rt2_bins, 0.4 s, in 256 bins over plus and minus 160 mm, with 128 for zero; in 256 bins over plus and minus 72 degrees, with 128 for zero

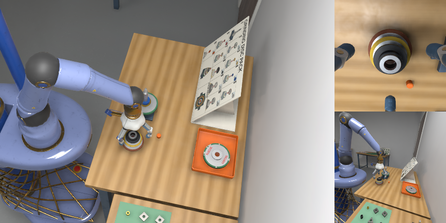R 397 72 92, -1 0 -100, 50 87 0, 106, tips 0 -61 146, 53 31 147, -53 30 146. Base. Camera 559 -595 1402, -3 52 -86, 98 19 8

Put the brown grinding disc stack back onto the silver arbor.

0 128 129 85 128 128 128 65 128 128 128 128 128 128 128 128 128 128 128 128
